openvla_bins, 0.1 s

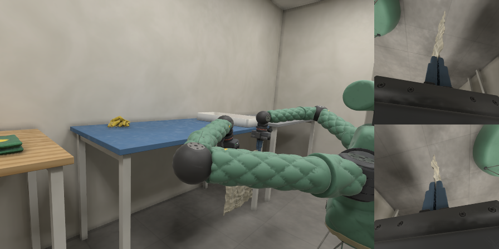R 459 163 1351, -12 99 7, 69 13 -71, 2. L 231 186 1131, 20 91 37, -69 -13 71, 2. Base. Camera 1040, 4 -99 -14

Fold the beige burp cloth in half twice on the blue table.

129 117 125 128 128 128 0 129 116 125 128 128 128 0 128 128 128
